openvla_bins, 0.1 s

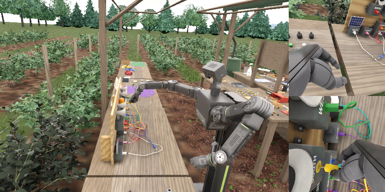R -146 60 1808, -66 67 -35, 3 49 87, 0, tips 10 31 104, 14 50 105, 6 38 53, -9 36 47, -18 35 43. L 293 374 1089, -3 35 94, 98 -16 9, 11, tips 13 -23 105, 13 -57 106, 5 -37 62, -9 -33 55, -18 -33 50. Base. Camera 1739, 5 -93 -35

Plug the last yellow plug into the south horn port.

126 128 128 128 130 127 0 128 128 128 128 128 128 128 128 128 128 128 128 128 128 128 128 128 128 128 128 128 36 128 128 128 128 128 128 128 128 128 128 128 128 128 128 128 128 128 128
